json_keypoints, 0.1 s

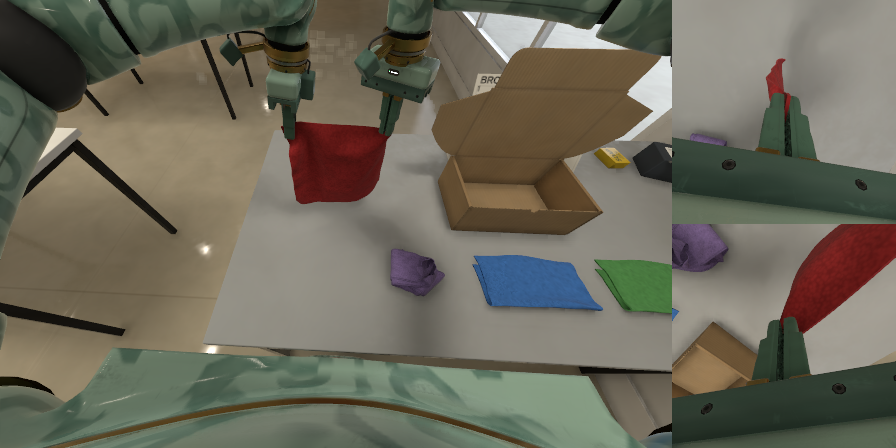R 545 -77 314, 1 0 -100, 49 87 1, 3. L 543 120 300, 0 14 -99, 100 -1 0, 2. Base. Head 3 56. Camera 132 4 577, 56 3 -83, 5 -100 0
{"right": {"points": [543.8, -77.0, 433.9, 539.4, -86.3, 313.8, 550.5, -66.7, 314.0]}, "left": {"points": [543.5, 103.7, 418.8, 554.3, 119.8, 299.8, 531.9, 120.1, 299.9]}, "base": [0.0, 0.0, 0.000], "head": [0.052, 0.980]}

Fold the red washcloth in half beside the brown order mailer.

{"right": {"points": [547.6, -76.6, 431.6, 542.9, -84.3, 311.5, 554.5, -68.0, 311.7]}, "left": {"points": [547.4, 103.4, 416.2, 557.2, 119.5, 297.3, 537.2, 119.7, 297.4]}, "base": [0.2, 0.0, 0.000]}
